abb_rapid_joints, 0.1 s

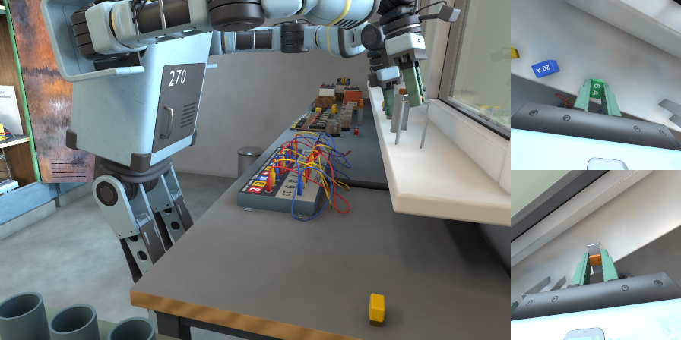R joints 113 16 -96 51 83 -83 55, 680 -186 264, 31 -12 -94, -33 -94 1, 20. L joints 106 13 -92 53 81 -80 50, 667 130 197, 28 5 -96, 15 -99 0, 19. Torso joints 495. Base. Camera 559 -946 347, -25 92 -32, 96 26 2
T_ROB_R: MoveAbsJ [113.4,15.6,-95.6,50.7,83.4,-83.3,54.6], vmax, fine, tool0;
T_ROB_R: g_MoveTo 19.6;
T_ROB_L: MoveAbsJ [106.0,12.8,-92.4,53.2,80.6,-79.6,50.2], vmax, fine, tool0;
T_ROB_L: g_MoveTo 19.4;
Set_torso [494.7];
Set_base [0.0,0.0,0.0];

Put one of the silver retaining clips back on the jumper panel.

T_ROB_R: MoveAbsJ [113.7,15.5,-95.4,50.5,83.4,-83.7,54.4], vmax, fine, tool0;
T_ROB_R: g_MoveTo 15.8;
T_ROB_L: MoveAbsJ [106.4,12.8,-92.2,53.1,80.7,-80.1,50.0], vmax, fine, tool0;
T_ROB_L: g_MoveTo 15.6;
